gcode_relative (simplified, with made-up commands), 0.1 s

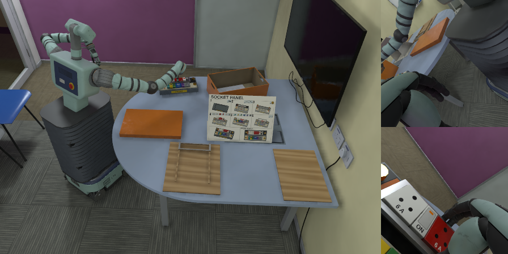R 665 -364 55, 0 0 -100, 72 70 0, 55, tips 13 7 104, 20 74 105, 5 75 105. L 377 221 131, 0 0 -100, 17 99 0, 54, tips 13 -6 104, 20 -72 106, 5 -73 105. Base. Camera -915 -1588 1419, 60 41 -68, 58 -81 2

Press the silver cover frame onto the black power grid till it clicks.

T1 G91 G1 X0.0 Y0.0 Z0.0 A0.0 B0.0 C0.0 S36.6
T1 M100 (thumb) 0.9 7.4 -4.3
T1 M100 (index) -0.6 -5.1 -1.3
T1 M100 (middle) -0.7 -4.0 -1.1
T2 G91 G1 X0.0 Y0.0 Z0.0 A0.0 B0.0 C0.0 S53.4
